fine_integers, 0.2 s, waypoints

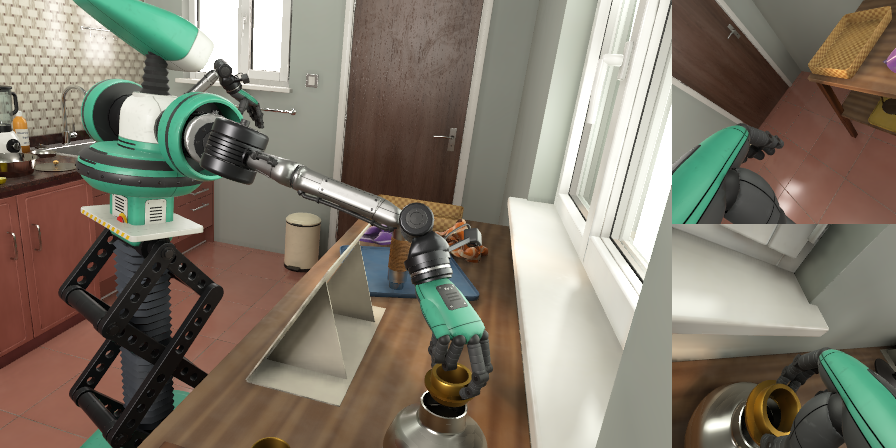R -19 -896 191, 1 0 -100, -32 -95 -1, 52, tips 15 13 124, 24 79 125, 6 81 125, -10 43 56, -22 42 51. L 546 295 367, 0 0 -100, -100 0 0, 96, tips 15 12 123, 21 -106 124, 4 -106 125, -13 -107 122, -28 -104 102. Base. Camera -602 -1156 597, 72 62 -30, 67 -74 7
-1876,-89578,19098,-30958,5007,-122,5224,1500,1294,12437,2357,7928,12505,603,8109,12541,-1039,4316,5579,-2191,4150,5101,54572,29511,36731,22214,-22189,-16,9600,1504,1196,12309,2110,-10564,12424,396,-10618,12530,-1255,-10691,12153,-2813,-10439,10221,0,0,0

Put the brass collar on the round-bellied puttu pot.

-1883,-89440,18965,-31012,5017,203,3760,1605,2756,12258,2261,6990,12371,602,7596,12478,-1074,4266,5615,-2145,4148,5108,54577,29542,36726,22212,-22185,-11,9600,1501,1196,12310,2112,-10563,12425,396,-10617,12531,-1257,-10692,12154,-2815,-10438,10222,15,3,3
